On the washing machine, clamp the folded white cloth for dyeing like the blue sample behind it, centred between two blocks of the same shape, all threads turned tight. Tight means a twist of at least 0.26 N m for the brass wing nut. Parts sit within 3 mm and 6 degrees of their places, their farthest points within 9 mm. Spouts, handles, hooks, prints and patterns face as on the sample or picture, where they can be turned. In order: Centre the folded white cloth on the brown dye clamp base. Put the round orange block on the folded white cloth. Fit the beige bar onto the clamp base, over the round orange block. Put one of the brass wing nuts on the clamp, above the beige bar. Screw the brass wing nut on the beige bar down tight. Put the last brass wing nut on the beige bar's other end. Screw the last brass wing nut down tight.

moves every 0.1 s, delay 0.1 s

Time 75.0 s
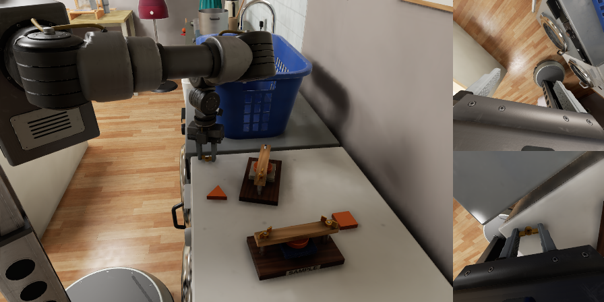C534 R483647460500600500597500475037e514549417 L380548568500600500567500425110e330471528

R508483498500485500500
R516483496499474500500e505480494
R524484495500465500500e508476490
R530484494500458500500
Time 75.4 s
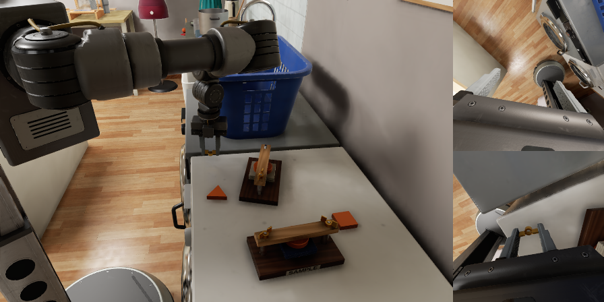C534 R488641459500600500600500500037e515544414 L379548568500600500567500425110e330471528

R533484493500454500500
R534484492500449500500
R535485492500445500500e506477485
R534485493500442499500e504476487
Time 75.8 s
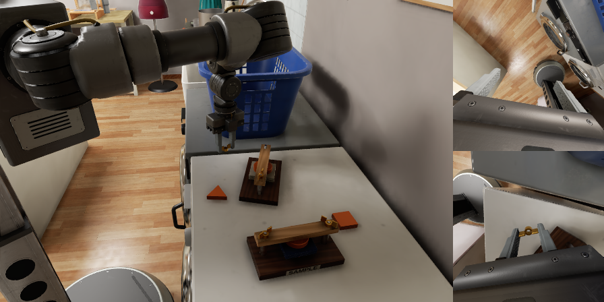C534 R500635456499600500580500560037e519535408 L380548568500600500567500425110e330471528

R534485493501440499500e502476489
R533486493500439500500e504484486
R533486493500439500500e504488486
R530488493500440500500e504493487
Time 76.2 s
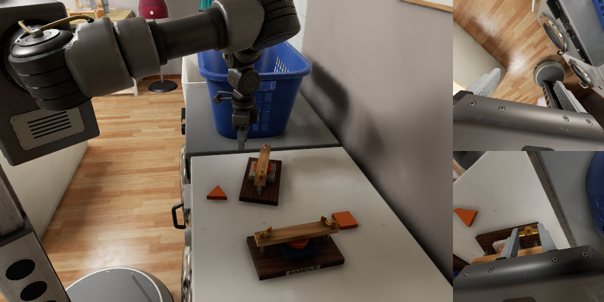C534 R514629453500600500511500599037e520526403 L379548568500600500567500425110e330471528

R528488494500441499500e503493489
R525490494500443499500e504498489
R522493495500446500500e504502490
R518496496500451500500e503504493
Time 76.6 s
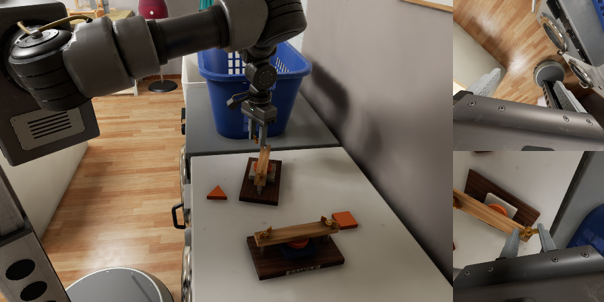C534 R525625451500600500437500578037e521524398 L380548568500600500567500425110e330471528

R515498497500456500500e501500497
R511501498500462500500e501504499
R506504498500468500500e502506497
R502505499500481500500
